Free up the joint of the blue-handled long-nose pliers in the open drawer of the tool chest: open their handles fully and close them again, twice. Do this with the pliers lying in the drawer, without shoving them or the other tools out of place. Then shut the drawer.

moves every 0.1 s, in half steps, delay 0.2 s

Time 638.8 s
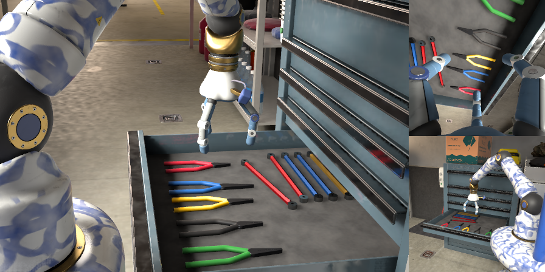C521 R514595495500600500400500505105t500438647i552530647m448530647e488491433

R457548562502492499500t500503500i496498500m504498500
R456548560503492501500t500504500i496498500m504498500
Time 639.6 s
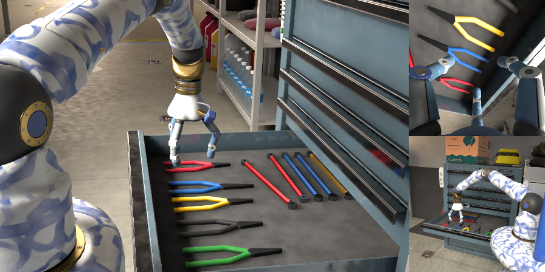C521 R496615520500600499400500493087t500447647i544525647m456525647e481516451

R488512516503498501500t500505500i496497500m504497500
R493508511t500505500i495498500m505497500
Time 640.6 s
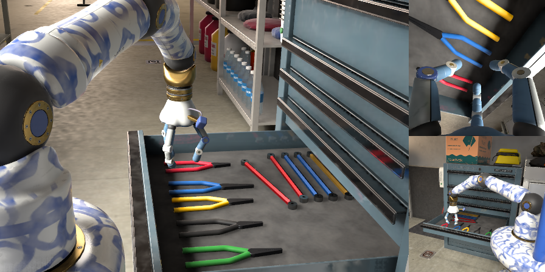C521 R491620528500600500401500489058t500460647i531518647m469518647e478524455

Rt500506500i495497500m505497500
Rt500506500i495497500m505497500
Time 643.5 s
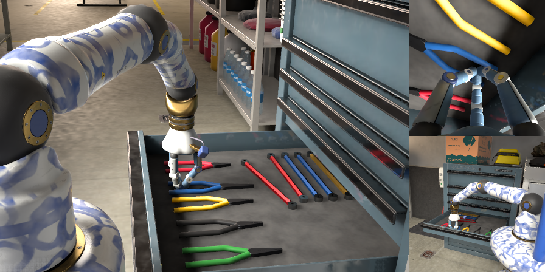C521 R492637526500600500401500489000t500492647i506503648m494503648e479535456

R508498509500508500500t500492499i508505499m492505499
R508500509500510500500t500497500i504502500m496502500
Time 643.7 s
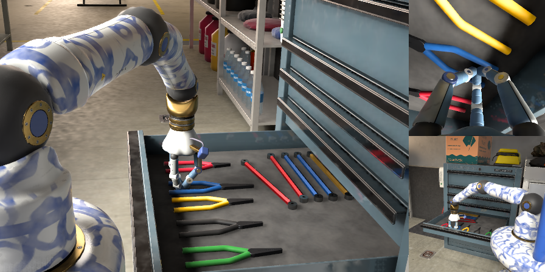C521 R493638526500600500400500490000t500492647i506503648m494503648e479536456

R509500508500512500500t500494500i507504500m492504500
R509500508500512500500m494503501
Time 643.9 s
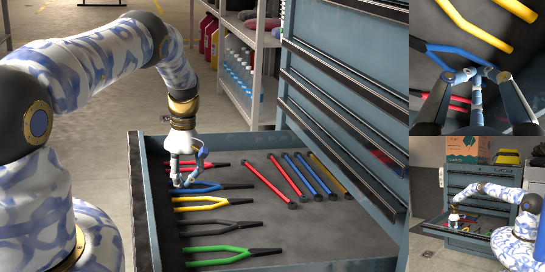C521 R493638527500600500400500493002t500491647i508504647m493504646e479537457

R509500508502510499500t500491500i508505500m489506500
R508500507500510500500t500496500i503502500m494504500
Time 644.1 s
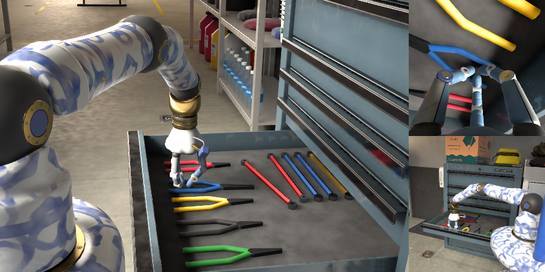C521 R494638528500600500400500497010t500487647i511506647m490506646e479539457

R510500506500510500500t500493500i507504500m490506500
R511500507500510500500t500496500i504502501m493504501
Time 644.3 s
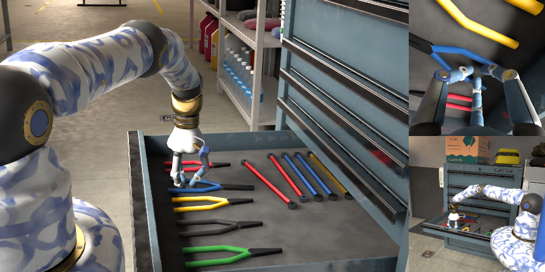C521 R495638529500600500400500501017t500484646i514508646m486508646e479541457

R510500506500508500500t500491500i508505500m490505500
R507500505500506500500t500488500i511506500m488506500
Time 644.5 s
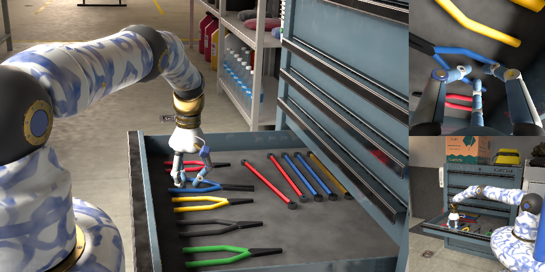C521 R496638529500600500400500505025t500480647i517510646m482511646e478543457

Rt500484500i514508500m487507500
Rt500483500i516509500m484509500
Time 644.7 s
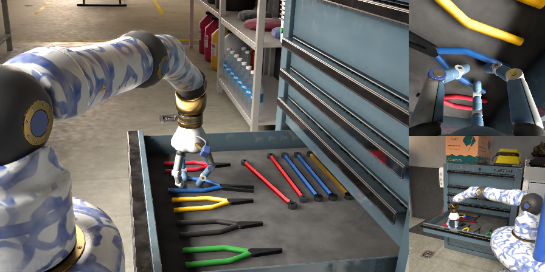C521 R497638530500600500400500508034t500476647i520512647m477514646e478546457

Rm489506500
R501498502m494503500
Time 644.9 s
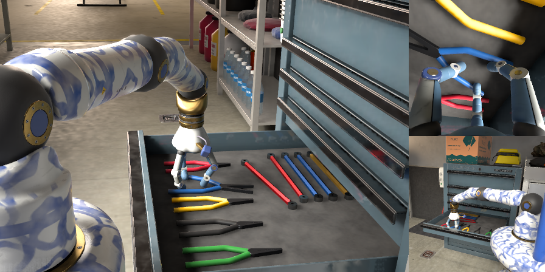C521 R498638530500600500401500510053t500465647i528516646m469518646e478547457

R501496502i507503501m494502501
R500492500i508503501
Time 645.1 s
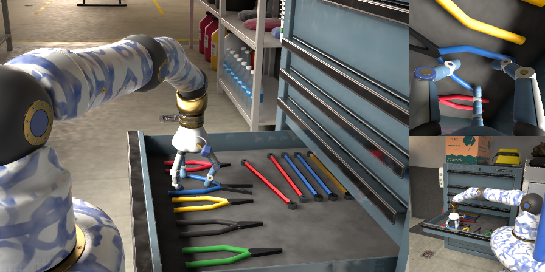C521 R498638530500600500401500510069t500456647i534521646m463523646e478547457

R500488500i508502501m493501501
R502486499i507502500
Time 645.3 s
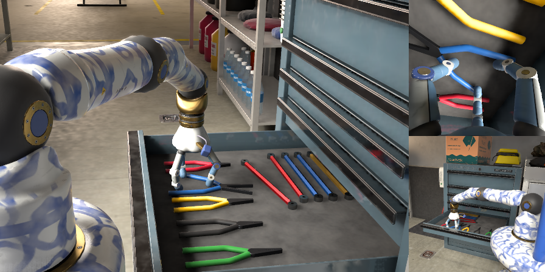C521 R498638531500600500401500510071t500454647i535522646m463523646e478547457

R502486499i505501500
R504486500501502497500t500497500i505501500m497501500
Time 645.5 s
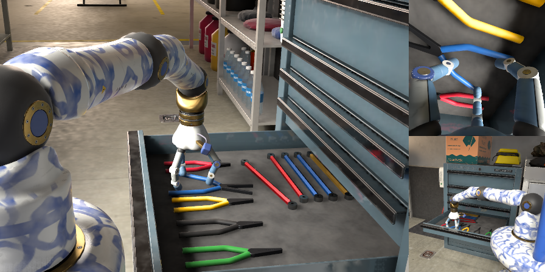C521 R498636531500600500400500510076t500454647i539524647m460524647e478546457

R511488499500500493500i500501500m500501500
R520490498498500485500t500494500i502502500m498502500
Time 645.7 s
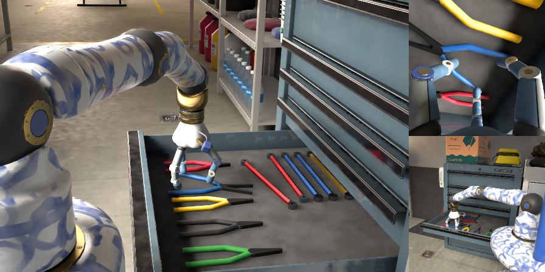C521 R498635530500600500401500510080t500454647i543524647m457524647e479544457

R529490497496500477500t500494500i502502500m497503500
R535490496497500471500t500495500i503502500
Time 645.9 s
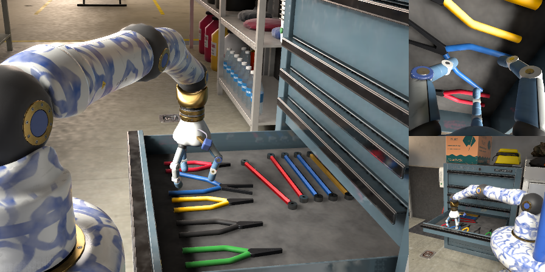C521 R499634531501600500401501511084t500452647i545525647m456525647e479542457

R535492496497500471500t500492500i507504500m493504500
R533494497497500474500t500496500i504502500m496502500
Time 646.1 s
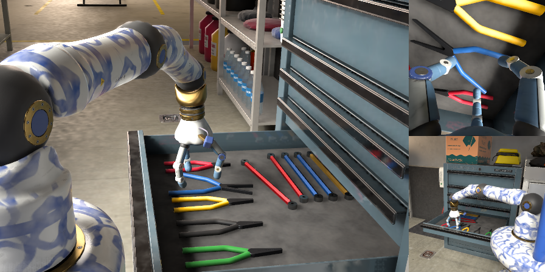C521 R503633530510599499401510510088t500448647i546526647m455526647e477541457

R524498498497500479500t500493500i506504500m493504500
R515498498498500485500t500495500
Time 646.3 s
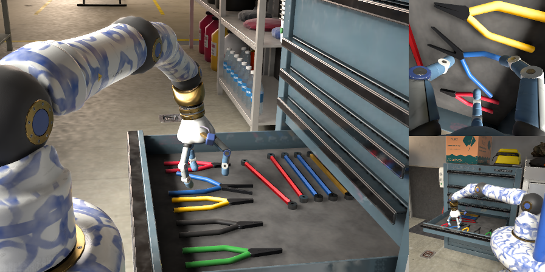C521 R506632530518598498402518510092t500446647i547527647m453527647e475540458

hold
hold
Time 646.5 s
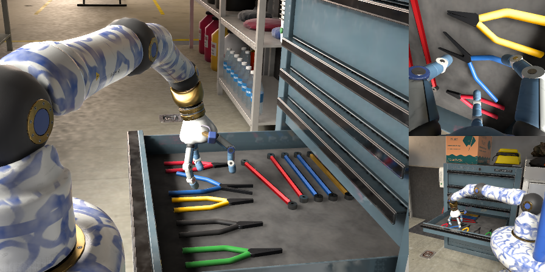C521 R510631529528596497405528510101t500441647i551529647m449530647e473540458

hold
R500508500
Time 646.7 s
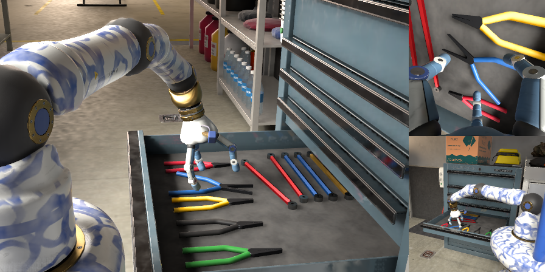C521 R511631529531595497405531510108t500438647i553531647m446531647e473540459

R499516498500502500500t500502500i499499500m501499500
R499520498
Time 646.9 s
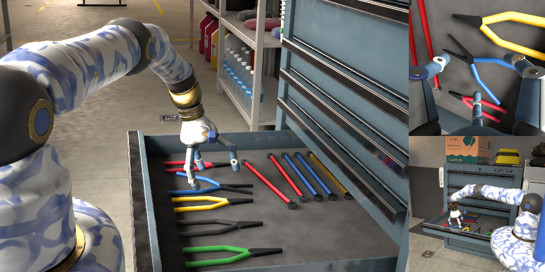C521 R511631529531595497405531510109t500437647i554531647m446532647e472541459

R500514500t500504500
R500510500i497498500m503498500
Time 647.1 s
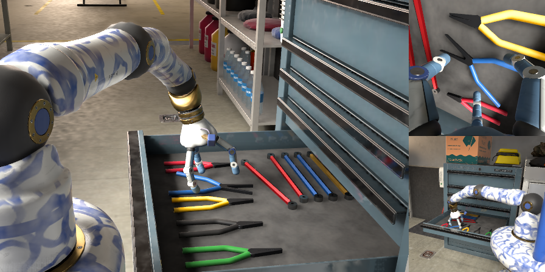C521 R510633529531595496405531510109t500438647i554531647m446531647e472542459

R500506500t500503500
Rt500502500i497498500m503498500
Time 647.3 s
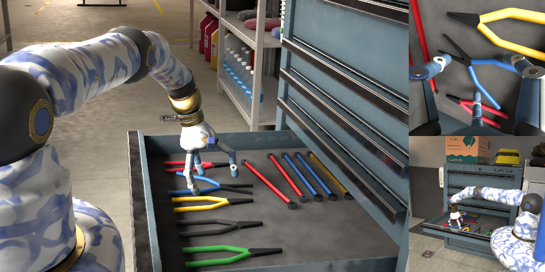C521 R510635529531595496406531511106t500441647i553531647m446531647e472544459

R498502501t500502500i497498500m503498500
R496500500t500502500i496498500m503498500
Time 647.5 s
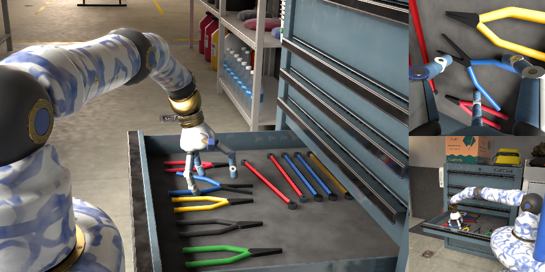C521 R510635529531595496406531511102t500442647i551529647m448530647e472545459

R495500499500498500500t500505500i500501500m505497500
R495500499500494500500t500503500m504499500
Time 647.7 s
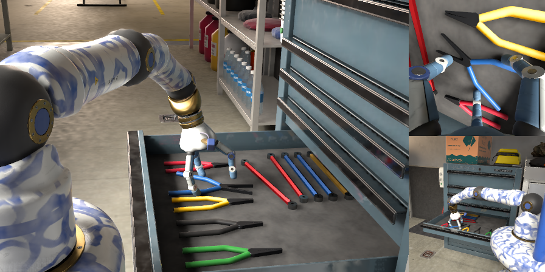C521 R510636529531595496405531511099t500443647i550528647m450528647e472545459

R495500499500490500500t500505500m499501500
R494500497500490500500t500503500i500500499m500501500
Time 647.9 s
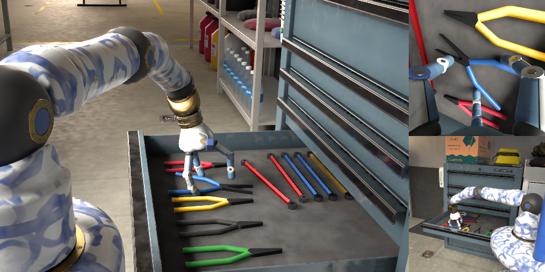C521 R510636529531595496405531510095t500446647i549528647m452527647e472544459

R494500497500490500500t500499500i495497500m505498500
R494502497500490500500t500503500i489494500m511494499
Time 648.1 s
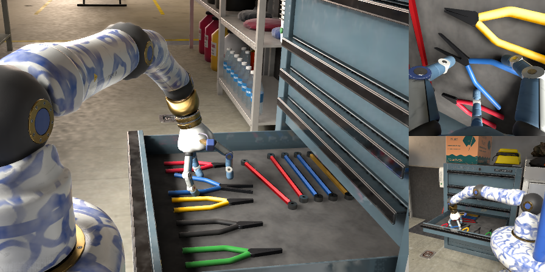C521 R509636529531595498405531506094t500448647i550529647m452527647e472542459

R493502495500492500500t500504500i490494500
R495500496500492500500t500506500i490494500m510495499
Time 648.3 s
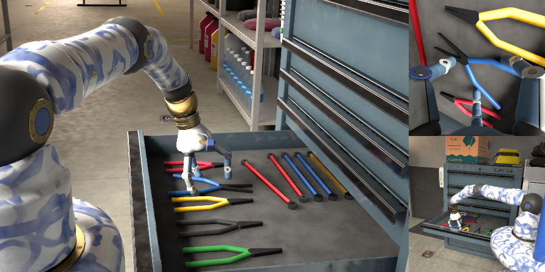C521 R508636529531595499405531502091t500448647i548528647m454526647e472540459

R495500496500490500500t500502500i497498500m504499500
R495500496500490500500t500502500i496498500m504498500
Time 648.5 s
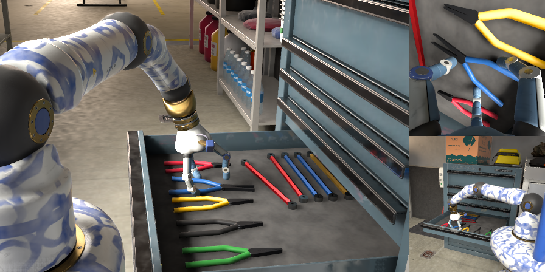C521 R508636528531595500405531500081t500451647i542525647m459523646e471538459

R495500496500490500500t500499500i501500500m500501500
R495500496500492500500t500501499i498499499m502499499
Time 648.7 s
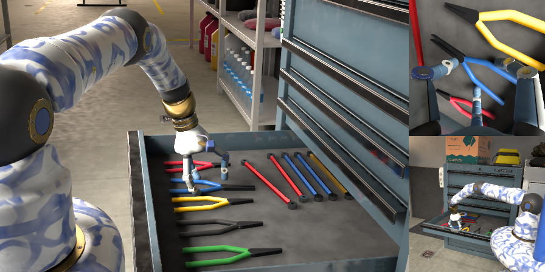C521 R507636528531595501405531496074t500453647i539523647m463521646e471536459

R495502496500492500500t500502499i498498499m503499499
R496500498t500511499i490494498m511494498
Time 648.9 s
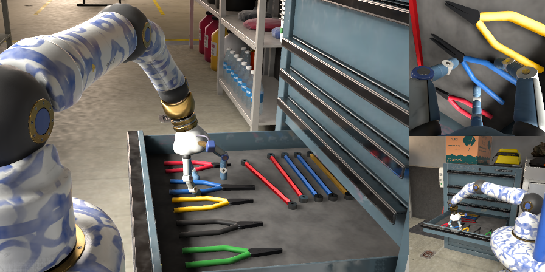C521 R507636527531595502405531493073t500453647i538522647m463521646e471535459

Rt500511499i490494498
Rt500510499i490495498m510495498
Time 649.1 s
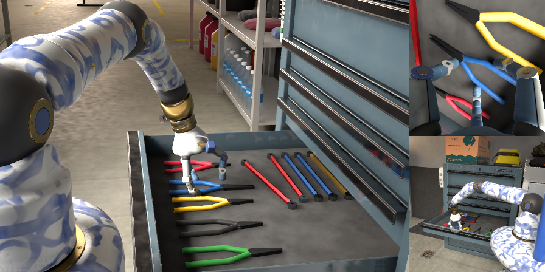C521 R506636527531595503406531490069t500455646i537521646m465520645e471533459

R500500500t500504500i494498500m506498500
hold
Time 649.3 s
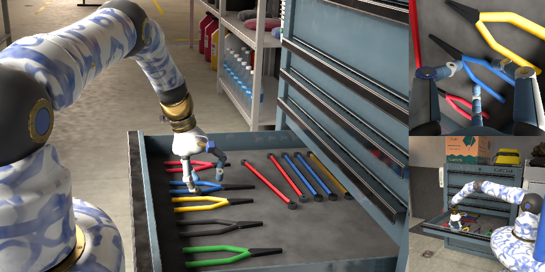C521 R506636527531595503406531490059t500462646i534518646m468517645e471533458

hold
Rt500498501i497500500m502501500
R500498500t500493501i501503500m497504500
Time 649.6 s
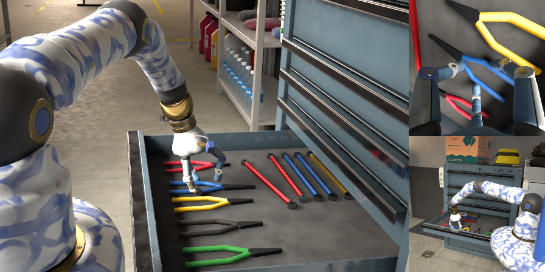C521 R506636527531595503406531490055t500466645i533517646m469516646e471533458

R500494500t500491501i505505500m493506500
R500488500t500497500i501502500m497503500
